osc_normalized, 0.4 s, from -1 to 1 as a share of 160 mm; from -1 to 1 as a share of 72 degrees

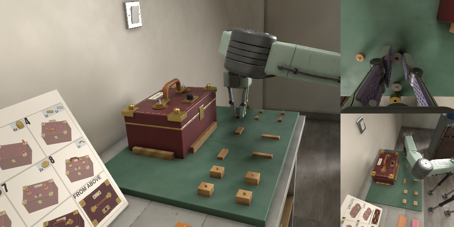R 650 -144 843, 0 0 -100, 100 4 0, 19. Camera 333 851 1223, 48 -81 -34, -87 -48 -8

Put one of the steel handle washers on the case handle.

[0.014, 0.032, 0.224, 0.000, 0.000, 0.000, 1.00]
